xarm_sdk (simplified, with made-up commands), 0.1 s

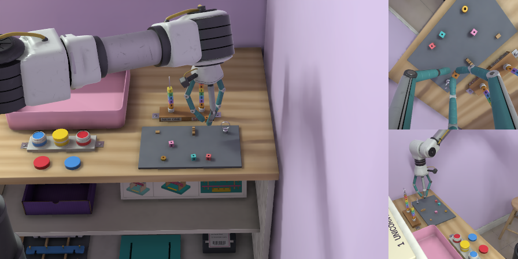R 629 -165 84, 0 0 -100, 60 80 0, 14, tips 0 -13 199, 12 6 199, -12 5 199. Base. Camera -437 -1002 1231, 58 48 -66, 63 -78 -2
arm.set_servo_cartesian([628.9, -165.5, 84.2, 179.9, 0.1, 143.1])
arm.set_gripper_position(66)
arm.move_thumb(0.0, -13.4, 199.0)
arm.move_index(11.8, 6.1, 199.1)
arm.move_middle(-11.6, 5.5, 198.9)
base.move(0.0, 0.0, 0.0)

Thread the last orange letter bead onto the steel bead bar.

arm.set_servo_cartesian([614.1, -97.8, 131.1, 179.9, 0.0, 147.1])
arm.set_gripper_position(49)
arm.move_thumb(0.0, -13.2, 199.0)
arm.move_index(9.9, 5.6, 198.5)
arm.move_middle(-10.0, 5.4, 198.4)
base.move(0.1, 0.1, 0.0)
